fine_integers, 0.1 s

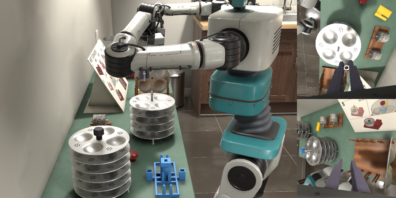R 508 -199 1030, -14 56 -81, 31 -76 -58, 24. L 400 93 1057, 18 -18 -97, 70 71 -1, 14. Base. Camera -219 1264 1495, 42 -82 -38, -89 -45 -2
50815,-19944,103019,-24833,-4502,558,2422,39951,9304,105744,10963,26882,-1550,1386,0,0,0

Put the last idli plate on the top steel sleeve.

53553,-23706,104466,-27311,-5491,710,2422,37117,8694,104503,12569,26141,-1654,0,1,0,0
